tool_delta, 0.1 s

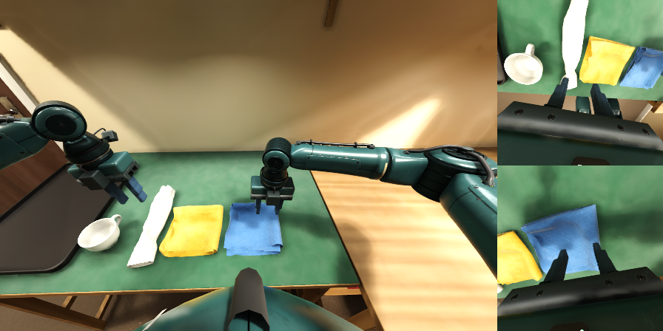R 57 438 313, -4 100 0, 100 4 0, 48. L -293 337 278, 16 99 0, 99 -16 -1, 43. Base. Head 0 40. Camera 1310, 0 64 77, 100 0 0

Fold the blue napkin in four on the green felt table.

R493515508502500500500 L500500500 B500500500
